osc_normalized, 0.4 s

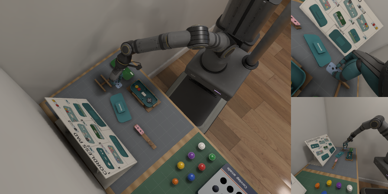R 483 -319 74, 1 3 -100, 98 -17 0, 8, tips 13 25 104, 13 53 105, 6 37 53. Base. Camera 861 117 1275, -31 -21 -93, -61 79 3

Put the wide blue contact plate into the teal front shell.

[-0.164, 0.675, -0.003, 0.100, -0.020, -0.013, 1.00, 0.000, 0.000, 0.000, 0.000, 0.000, 0.000, 0.000, 0.000, 0.000, 0.000, 0.000, 0.000]
